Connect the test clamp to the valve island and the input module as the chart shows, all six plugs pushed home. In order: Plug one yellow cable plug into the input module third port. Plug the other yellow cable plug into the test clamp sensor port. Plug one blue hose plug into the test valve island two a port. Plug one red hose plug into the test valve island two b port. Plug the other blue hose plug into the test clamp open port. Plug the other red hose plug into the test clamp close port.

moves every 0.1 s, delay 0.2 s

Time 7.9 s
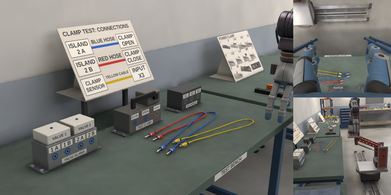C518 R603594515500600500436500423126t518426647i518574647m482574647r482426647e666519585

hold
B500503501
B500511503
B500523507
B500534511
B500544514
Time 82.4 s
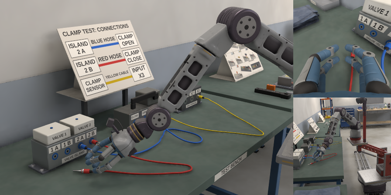C518 R459641519419557487484500599014t518485647i518515647m482515647r482485647e571535545

R490502515499515501500
R491505513500514501500
R493507510500511500500
R496505506500506500500
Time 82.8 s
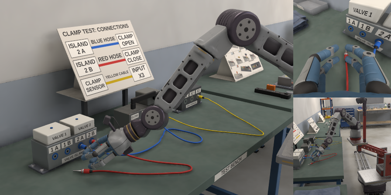C518 R455641524417556501501501600014t518485647i518515647m482515647r482485647e571537544

hold
hold
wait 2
R502505501501498500500
R504510502501496500500
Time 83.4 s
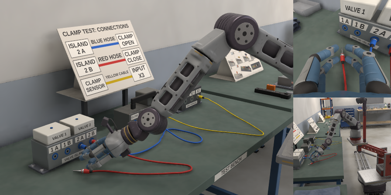C518 R454642527417556507509500600014t518485647i518515647m482515647r482485647e569539542

R504512502
R502510501
R501510500
R500509500
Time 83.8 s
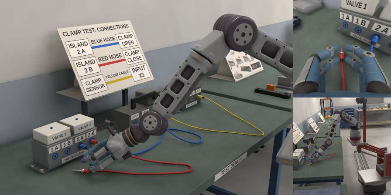C518 R455646527417556504505500600014t518485647i518515647m482515647r482485647e568541543

hold
hold
Rt500502500i500498500m500498500r500502500
R500501500t500505500i500495500m500495500r500505500
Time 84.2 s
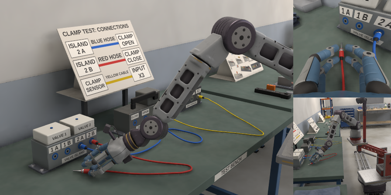C518 R455648527417555505505500600014t518485647i518515647m482515647r482485647e568542543

Rt500505500i500495500
Rt500505500i500494500m500494500r500505500
Rt500505500i500494500m500494500r500505500
Rt500505500i500494500m500494500r500501500
Rt500505498i500493497m500491497r500508497
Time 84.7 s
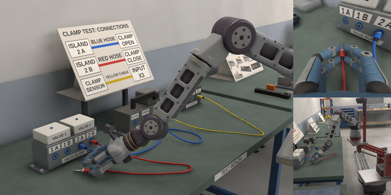C518 R455648527417555505505500600002t518491647i518509647m482511647r482489647e568542543

Rt500516491i500476486m500474486r500526486
Rt500528481i500461471m500459470r500542471
Rt500535474i500454459m500451457r500550458
hold
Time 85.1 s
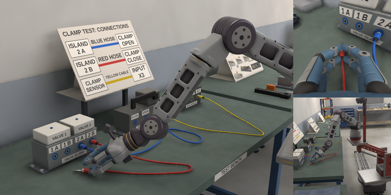C518 R455648527417555505505500600000t518495646i518505646m482509647r482490647e568542543

R501499500t500533475r500549458
R503488503500502500500
R506474507500504500500
R510462511499506500500
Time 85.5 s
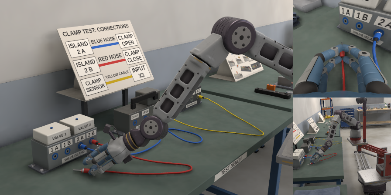C518 R456648527417556505505500600000t518496645i518505646m482509647r482491647e568541543

R514460515499507500500
R523464524500509500500
R532473532501510499500
R540485540500512500500
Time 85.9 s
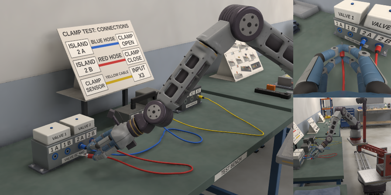C518 R461633533417555511514501599000t518496645i518505646m482509647r482491647e576528546

R545496544500512500500
R547502546500512500500
R548502547500512500500
R548502547501513499500
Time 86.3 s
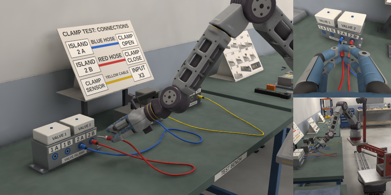C518 R478627550420555525530500595000t518496645i518505646m482509647r482491647e585516551

R548502547501513499500
R547503546500512500500
R544504546500512500500
R534511544501512500500
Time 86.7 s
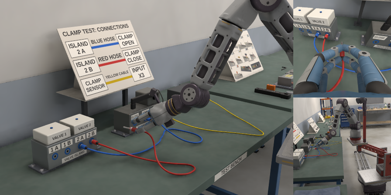C518 R498628570426556538546500589000t518496645i518505646m482509647r482491647e591510557

R521518540501512500500
R507523531500510499500
R498521522500507500500
R496513512500504500500
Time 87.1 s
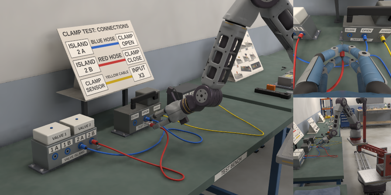C518 R511633588433555550560500580000t518496645i518505646m482509647r482491647e588512562

R498505504
hold
hold
hold
